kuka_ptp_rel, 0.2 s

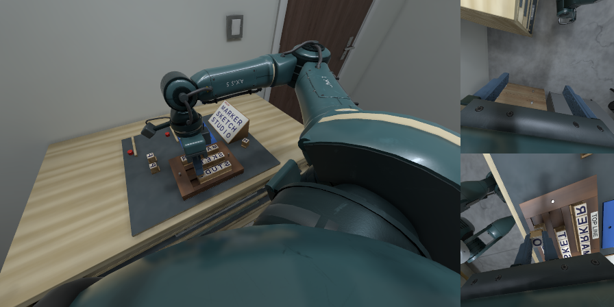R joints 101 56 -97 126 -78 88 3, 340 -193 99, -9 4 -99, 91 -39 -10, 21. L joints 99 89 -84 114 -84 102 -82, 349 431 147, 1 -1 -100, -95 30 -1, 110. Torso joints 366. Base. Head -46 46. Camera 86 -58 435, 48 -50 -72, -72 -69 0

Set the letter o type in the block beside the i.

R: PTP_REL {A1 -0.84, A2 -4.07, A3 -1.22, A4 -2.16, A5 -0.48, A6 -1.34, A7 -3.25}
R: GRIP(0.0)
L: PTP_REL {A1 -0.12, A2 -0.02, A3 -0.12, A4 0.02, A5 -0.10, A6 -0.20, A7 0.01}
SET_torso({t1 1.2})
